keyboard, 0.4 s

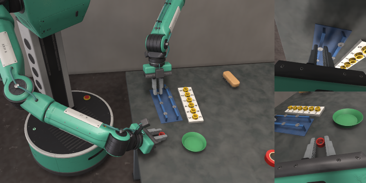R 104 872 699, 74 43 51, 56 2 -83, 24. L 103 853 915, 7 94 -33, 98 0 21, 14. Camera 889, 1 68 73, 100 -2 0

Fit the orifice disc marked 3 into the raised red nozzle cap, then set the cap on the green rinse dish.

R> r4 x3 L> r4 x3
